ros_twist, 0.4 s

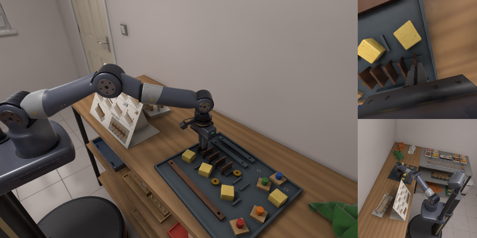R 591 -438 49, 7 -1 -100, 10 99 0, 5. Base. Camera 68 -869 649, 55 61 -57, 74 -67 0

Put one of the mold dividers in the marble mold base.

twist: {linear: {x: 0.001, y: 0.004, z: 0.087}, angular: {x: 0.00, y: 0.00, z: 0.00}}
gripper: {position: 0.000}
cmd_vel: {linear: {x: 0.000, y: 0.000}, angular: {z: 0.000}}
